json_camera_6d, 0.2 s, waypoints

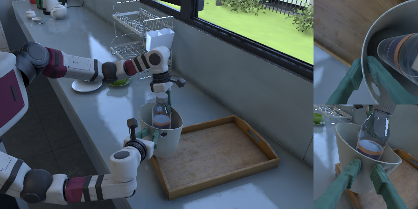R -22 98 915, 32 -30 90, 94 19 -27, 19. L 44 24 1057, 20 92 34, -35 39 -85, 4. Camera 794, 1 -83 -55
{"right": {"position": [-0.022, 0.098, 0.915], "rotation": [0.092, -0.936, -0.340, 0.944, 0.191, -0.270], "gripper": 0.019}, "left": {"position": [0.044, 0.024, 1.057], "rotation": [0.916, -0.050, -0.399, -0.351, 0.385, -0.854], "gripper": 0.004}}

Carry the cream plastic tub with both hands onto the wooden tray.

{"right": {"position": [0.001, 0.098, 0.916], "rotation": [0.103, -0.932, -0.347, 0.912, 0.229, -0.342], "gripper": 0.020}, "left": {"position": [0.080, 0.030, 1.045], "rotation": [0.881, -0.024, -0.472, -0.432, 0.364, -0.825], "gripper": 0.000}}
